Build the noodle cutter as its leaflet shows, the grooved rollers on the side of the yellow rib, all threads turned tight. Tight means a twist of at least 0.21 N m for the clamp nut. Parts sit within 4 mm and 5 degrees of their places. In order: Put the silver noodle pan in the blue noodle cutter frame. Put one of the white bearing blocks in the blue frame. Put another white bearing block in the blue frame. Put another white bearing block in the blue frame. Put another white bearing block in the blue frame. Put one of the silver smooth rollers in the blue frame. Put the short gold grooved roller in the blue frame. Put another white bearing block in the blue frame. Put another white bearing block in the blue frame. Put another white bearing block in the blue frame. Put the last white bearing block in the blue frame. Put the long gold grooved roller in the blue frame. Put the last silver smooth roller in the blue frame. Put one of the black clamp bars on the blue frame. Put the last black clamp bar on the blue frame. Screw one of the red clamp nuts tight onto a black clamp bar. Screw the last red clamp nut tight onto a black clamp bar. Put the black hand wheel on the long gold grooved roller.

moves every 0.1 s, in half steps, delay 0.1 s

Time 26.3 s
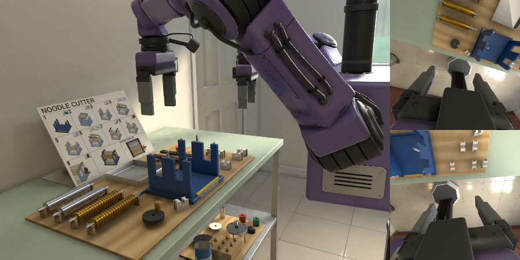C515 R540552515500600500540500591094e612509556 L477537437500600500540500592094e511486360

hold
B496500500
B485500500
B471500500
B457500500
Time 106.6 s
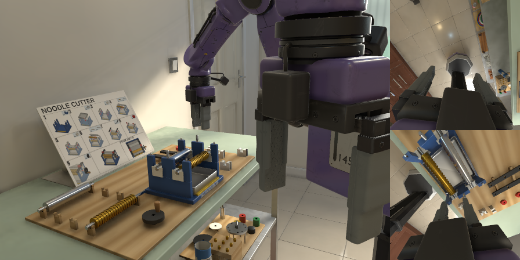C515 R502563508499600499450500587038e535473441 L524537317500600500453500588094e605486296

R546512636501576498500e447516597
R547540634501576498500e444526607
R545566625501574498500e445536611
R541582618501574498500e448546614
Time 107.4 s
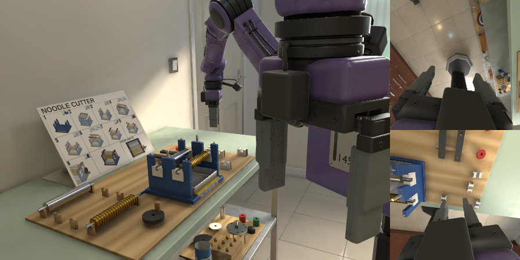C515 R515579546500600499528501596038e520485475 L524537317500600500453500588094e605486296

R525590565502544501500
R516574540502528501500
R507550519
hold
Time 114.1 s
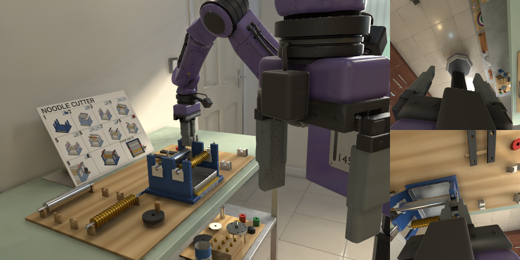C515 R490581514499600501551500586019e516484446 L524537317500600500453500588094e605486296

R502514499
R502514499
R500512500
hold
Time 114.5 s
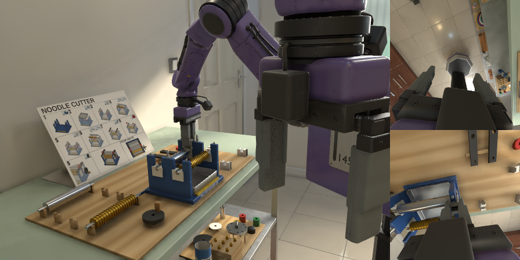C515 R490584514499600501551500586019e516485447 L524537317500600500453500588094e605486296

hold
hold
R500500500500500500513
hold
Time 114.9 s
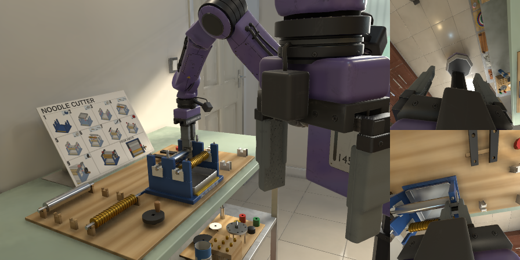C515 R490584514499600501551500586022e515485447 L524537317500600500453500588094e605486296

hold
hold
R502496501
R502476501500502500500
R501454502500508500500
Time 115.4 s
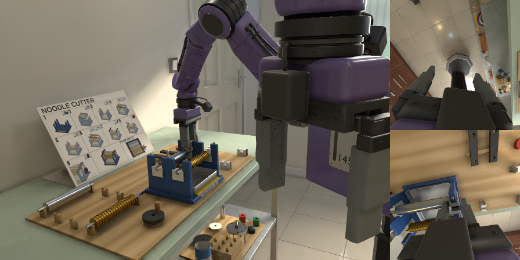C515 R490584514500600501551500586032e515485447 L524537317500600500453500588094e605486296

R506430514499528502500
R513420533499552502500e510492493
R526436568500572500500
R536464600498582499500
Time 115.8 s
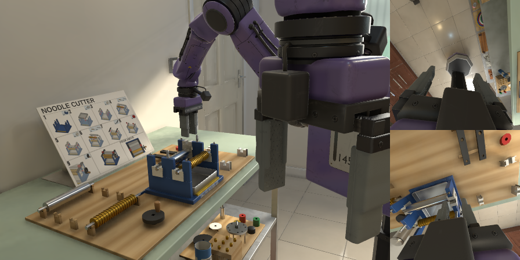C515 R492573518499600501569500573032e518483446 L524537317500600500453500588094e605485296

R544492623498588499500
R549510633498590499500
R551526635500592500500e471540608
R552540631500592500500e474550611
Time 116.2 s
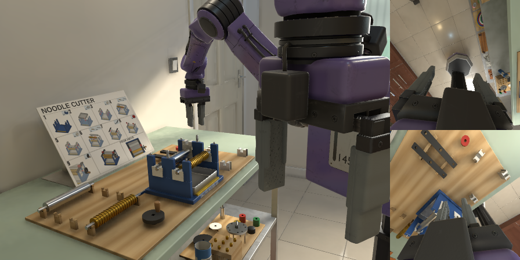C515 R499573538499600500595501532032e514487461 L524537317500600500453500588094e605486296

R549554626500592500500
R545568619500590500500
R541578612502584501500
R536584598502576501500
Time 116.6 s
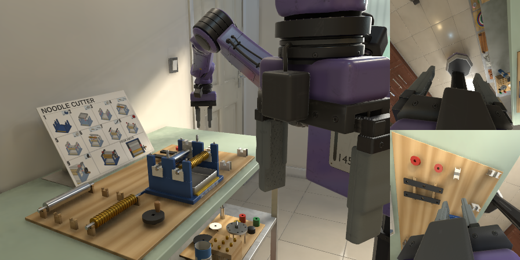C515 R505580555500600499599500490032e512493475 L524537317500600500453500588094e605486296

R528578570502556501500
R518566540502534501500
R507544519
hold
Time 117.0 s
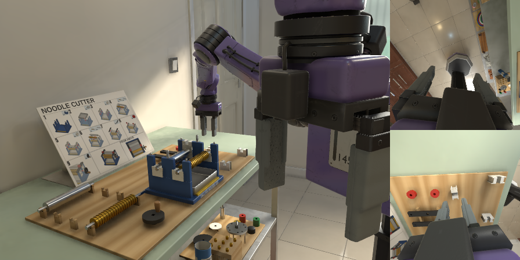C515 R510593566500600499592500461032e512503489 L524537317500600500453500588094e605486296

hold
hold
hold
hold
R501520498501502498500
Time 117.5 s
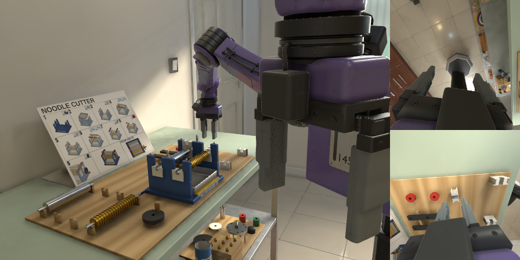C515 R510594566499600500592501460032e512504489 L524537317500600500453500588094e605485296

R501542498
R501560496e490530514
R501564498500502500500e490532514
R498562499500502500500
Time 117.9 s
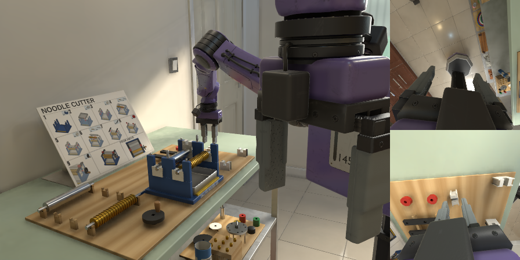C515 R510601566500600500591500459032e511507491 L524537317500600500453500588094e605485296

R500554500
R500536500
hold
hold
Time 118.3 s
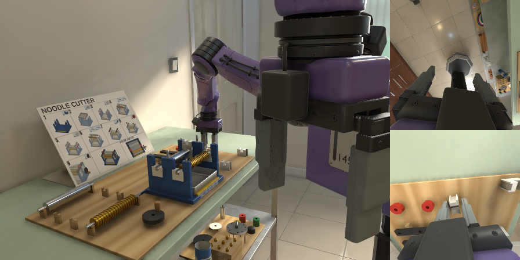C515 R510608566500600500591500458032e510511493 L524537317500600500453500588094e605485296

hold
hold
R500500500500500500468
hold
hold
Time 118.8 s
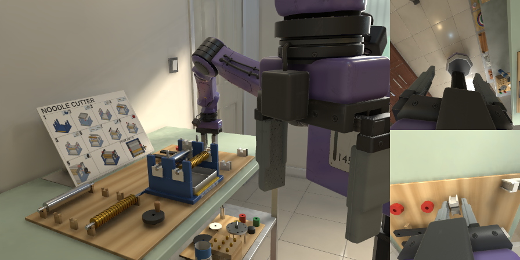C515 R509608566500600500591500458019e510511493 L524537317500600500453500588094e605485296

hold
hold
hold
R501496498
R499476496500498500500
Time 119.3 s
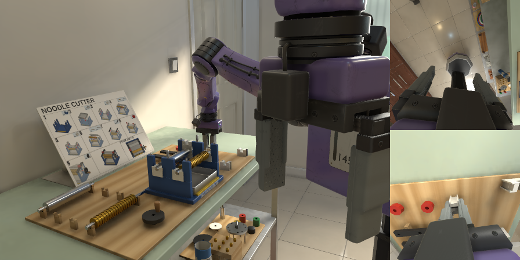C515 R510608566500600500591500458019e510511493 L524537317500600500453500588094e605485296

R496450486500492500500
R482426462500480500500
R469412433500466500500
R458406409498452499500
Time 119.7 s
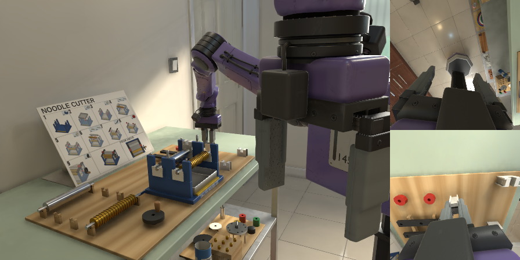C515 R507599561500600501594500466019e509504487 L524537317500600500453500588094e605485296

R454406393498444499500
R449408388498440499500e504432385
R450410384498438499500
R447414381498438499500
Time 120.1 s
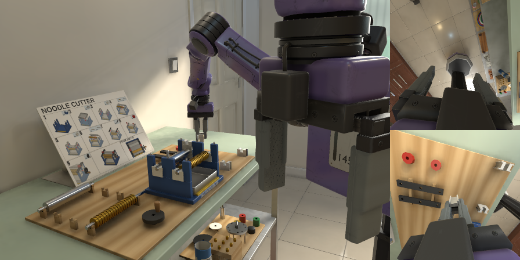C515 R499585545500600501600500496019e510493469 L524537317500600500453500588094e605485296

R446420376498438499500
R443432371499436498500
R441444366499436498500e532468390
R439462364498436499500e532478395
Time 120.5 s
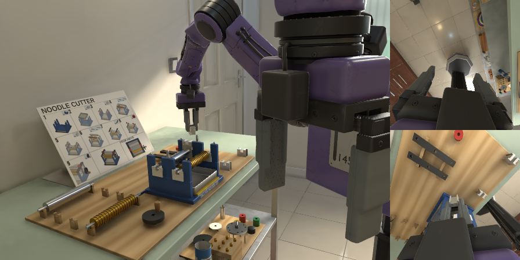C515 R490573525500600501595500530019e514485451 L524537317500600500453500588094e605485296

R436478361498436499500
R437490359498436499500
R435494356498438499500
R435498356498438499500e533498422
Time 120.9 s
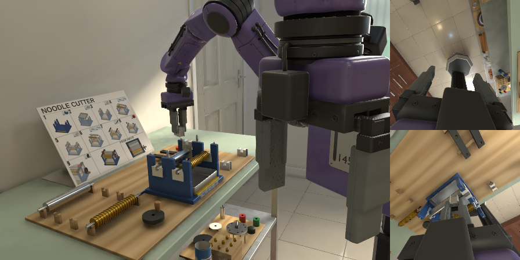C515 R480570504500600500580500560019e519483436 L524537317500600500453500588094e605486297

R437500357498438499500e531502428
R442506369498444499500e524506438
R450512386498452499500
R464522421498466499500
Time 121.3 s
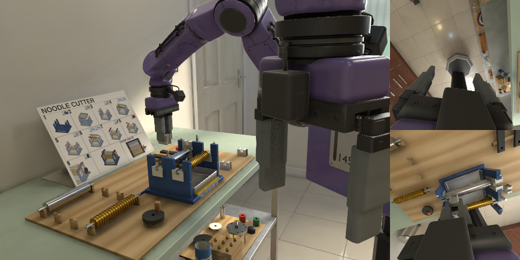C515 R471571483500600500558499582019e523484426 L524537317500600500453500588094e605485296

R482530455
R493528481
R497520495
hold
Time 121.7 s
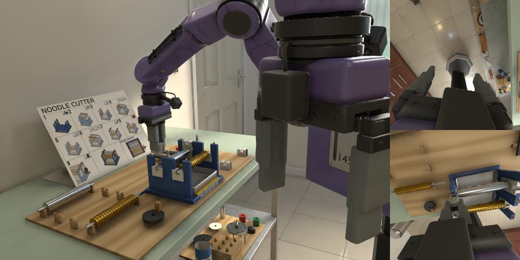C515 R468575477501600500551500586019e523485424 L524537317500600500453500588094e605485296

hold
hold
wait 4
R500500500501500502500
R500502500
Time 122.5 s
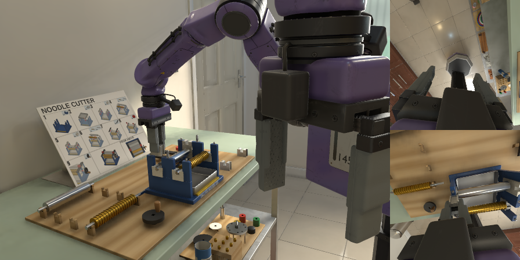C515 R468575477501600500551500586019e523485424 L524537317500600500453500588094e605485296

R502504501501500504500
R502508501
R500510500
R500512500500500500500
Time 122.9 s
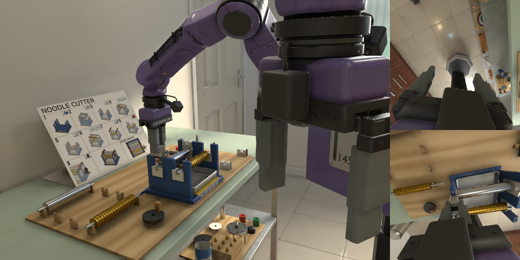C515 R468576478499600500551501586019e523485424 L524537317500600500453500588094e605485296

R500514500
R500514500
R500514500
R500514500
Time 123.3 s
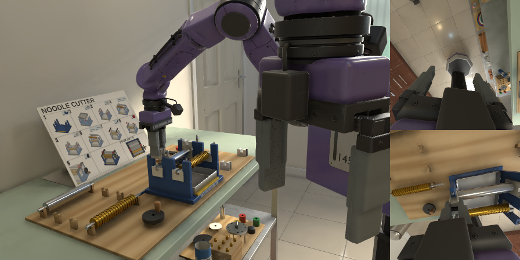C515 R468579478499600500551500586019e522486424 L524537317500600500453500588094e605485296

R500514500
R500514500
R500514500
R500512500
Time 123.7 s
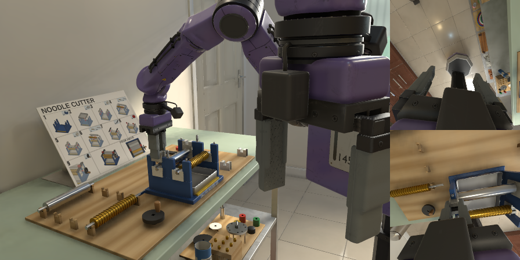C515 R468581478499600500551500586019e521487425 L524537317500600500453500588094e605485296

R500512500
R500514500e493510496
R500514500
R500514500
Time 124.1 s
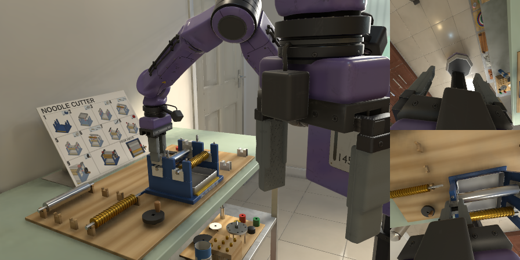C515 R468583477499600500551500586019e520487425 L524537317500600500453500588094e605485296

R500510500
hold
hold
hold
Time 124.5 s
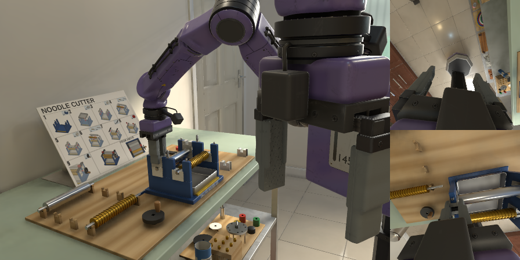C515 R468584478499600500551500586019e519488424 L524537317500600500453500588094e605486296

hold
R500500500500500500513
hold
hold
hold
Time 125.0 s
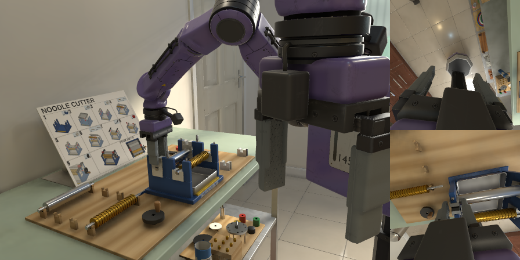C515 R468584478499600500551500586032e519488424 L524537317500600500453500588094e605486296

R502488501
R502466501
R504434501
R507402504499500498500e538470498
R525400522497500495500e540468505
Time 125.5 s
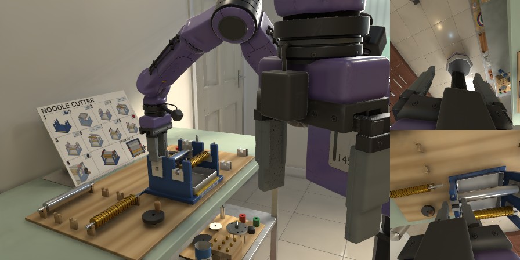C515 R468579478499600500551500586032e523485424 L523537317500600500453500588094e605486296

R555420549e532468518
R582454576498500493500e525470530
R598478593498500493500e516472540
R607492599496500493500e508476546
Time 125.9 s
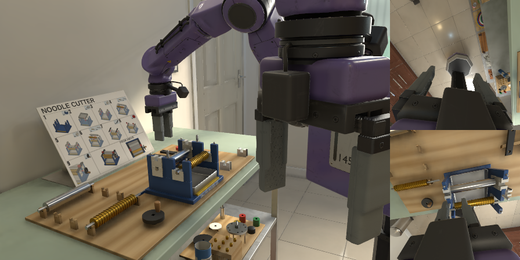C515 R477567485501600499551500586032e528480428 L524537317500600500453500588094e605485296

R608498602e504480551
R611502600497500495500e500482556
R611504600498500493500e499484560
R609514600498500493500e493488567
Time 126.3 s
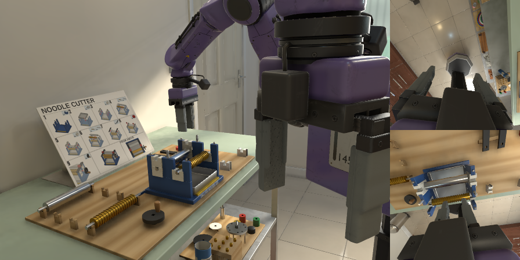C515 R493566501504600497551501586032e529477436 L524537317500600500453500588094e605485296

R605532597498500493500e487496575
R597556590498500493500e476504583
R586582579498500493500
R574602567500500494500
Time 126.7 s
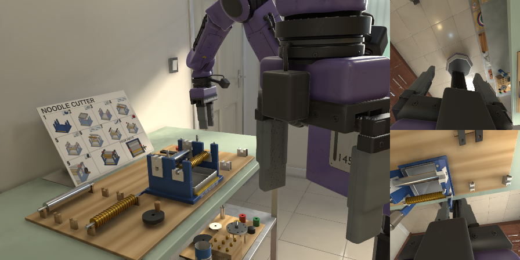C515 R509571515507600495551501586032e526477449 L524537317500600500453500588094e605486296

R563612556500500494500
R550608542
R535590525501500496500
R519566512
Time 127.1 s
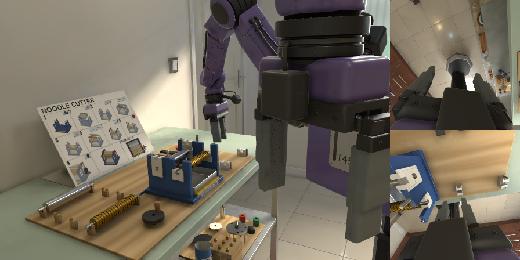C515 R519588524510599493551501586032e521481464 L524537317500600500453500588094e605486296

hold
hold
hold
hold
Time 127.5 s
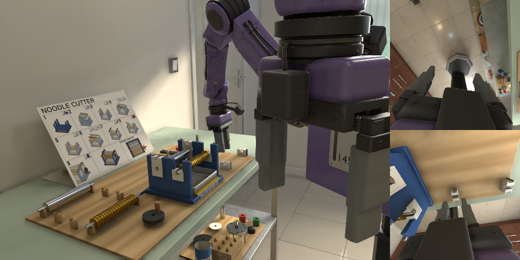C515 R521594525510599494551500586032e520482466 L524537317500600500453500588094e605485296

hold
R504522499
R507542498
R509558498e482524532
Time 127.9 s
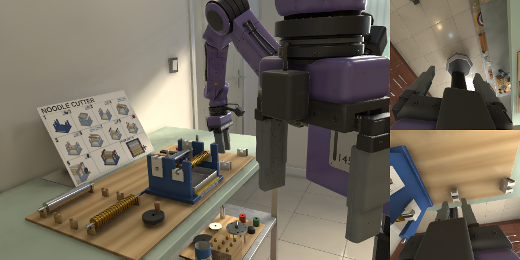C515 R521596525510599494551500586032e520483468 L524537317500600500453500588094e605485296

R509564498
R509560498
R507552498
R505536497
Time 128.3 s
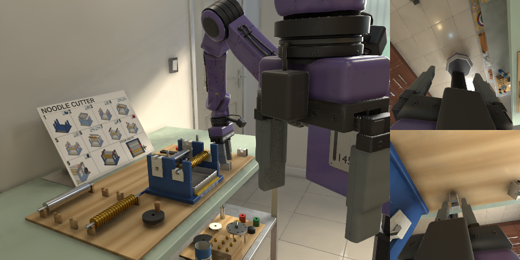C515 R522606524511599494551500586032e517487473 L524537317500600500453500588094e605485296

hold
hold
hold
hold
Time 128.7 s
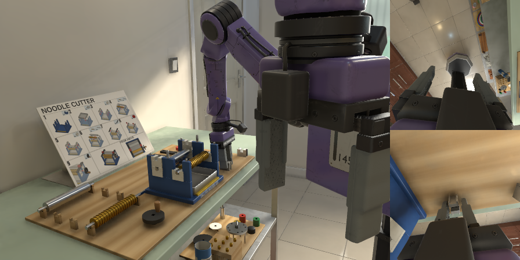C515 R523609524510599494551500586032e517488475 L524537317500600500453500588094e605485296

R500500500500500500468
hold
hold
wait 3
R500496500
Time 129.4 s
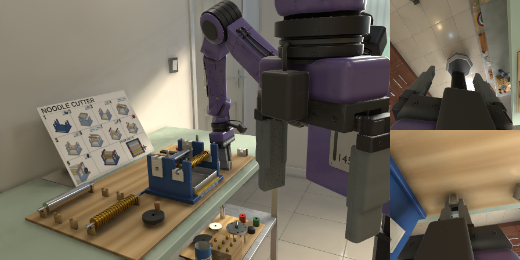C515 R523609524510599494551500586019e517488475 L524537317500600500453500588094e605485296

R501478498
R499454498
R493424490
R485402481
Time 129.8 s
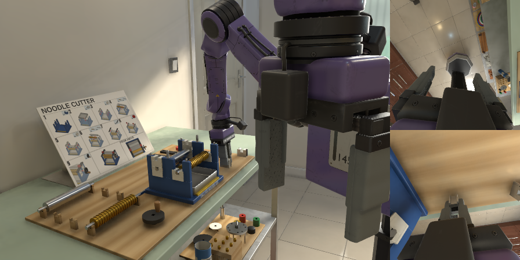C515 R522603524510599494551500586019e518485471 L524537317500600500453500588094e605485296

R479384473
R474376468e528462402
R471372465e533468401
R466376459
